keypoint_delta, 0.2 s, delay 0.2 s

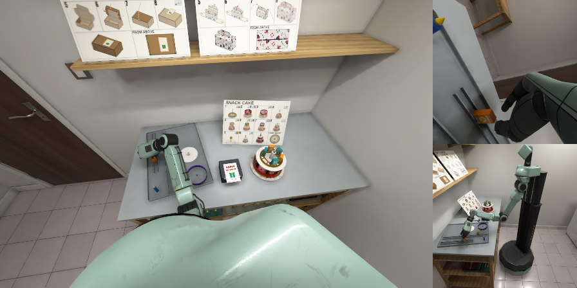R -394 722 487, -26 83 49, -93 -9 -35, 11, tips 19 35 149, 20 78 150, 8 52 90, -13 49 79. Base. Head -43 52. Camera 1611, 0 79 62, 100 0 0

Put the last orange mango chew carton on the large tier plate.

R500522499504500502496499498t500500500i500500500m500500500r500500500 B500500500
